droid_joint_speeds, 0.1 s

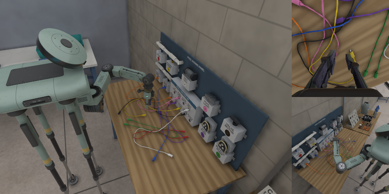R joints -67 95 82 121 -99 -95 -20, 632 48 81, -2 1 -100, -56 -83 0, 31. Torso joints 618. Base. Camera 216 -988 1072, 28 72 -63, 93 -36 0

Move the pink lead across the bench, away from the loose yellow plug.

[0.07, -0.07, 0.08, -0.13, 0.09, 0.03, 0.18, 0.74, 0.000, 0.000, 0.000, 0.00]
